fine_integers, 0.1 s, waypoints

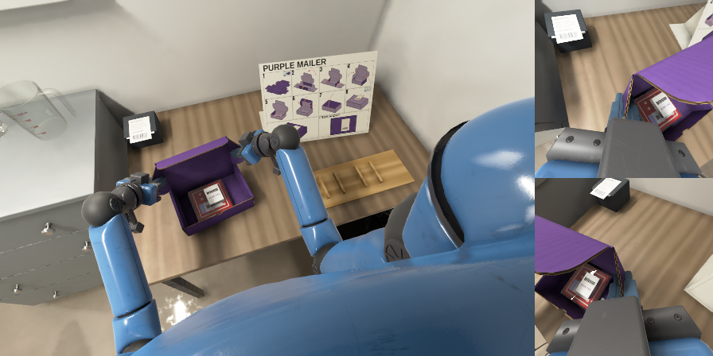R 568 -142 936, 57 43 -70, 61 -79 1, 6. L 564 103 937, 58 -42 -70, -59 -81 -1, 6. Base. Camera 92 -28 1599, 46 -21 -86, -42 -91 0
56842,-14230,93581,-25424,-8784,-10782,639,56439,10259,93698,25658,-8480,10822,635,0,0,0

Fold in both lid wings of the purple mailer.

56222,-13985,93414,-26537,-6365,-11936,0,55762,9979,93531,26728,-6017,11970,5,-17,0,-1
